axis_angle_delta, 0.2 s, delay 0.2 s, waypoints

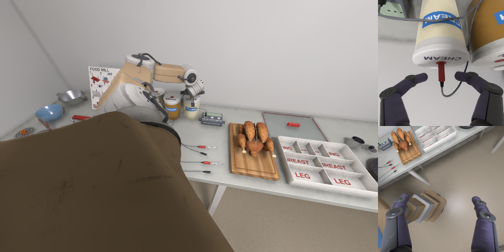R 285 -292 413, 36 38 -85, 48 -86 -18, 126, tips 0 -74 146, 0 74 147. L 357 769 180, 27 73 -62, -93 35 1, 50, tips 0 34 131, 0 -33 132. Base. Head 67 45. Camera 45 76 646, 28 65 -70, 92 -39 0

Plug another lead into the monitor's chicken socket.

right position: 0.0 0.0 0.0
left position: -0.4 -1.1 0.3; rotation: -0.86 -0.02 0.50 0.3; gripper: 3.1; thumb: 0.0 -1.2 -0.1; index: 0.0 1.2 -0.1
base: 0.0 0.0 0.0
head: -0.1 0.0
